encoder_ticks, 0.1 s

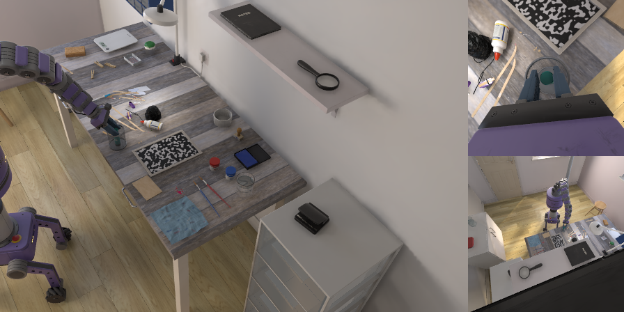R joints -46 18 26 25 45 -13 131, 619 183 94, 60 -11 -80, -17 -99 0, 30. Torso joints 118. Base. Camera 812 -1353 1538, 16 66 -73, 98 -17 6
1529,2256,2346,2335,2563,1900,3538,30,118,0,0,2048

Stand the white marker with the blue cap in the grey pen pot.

1540,2247,2340,2340,2584,1897,3517,30,118,0,0,2048
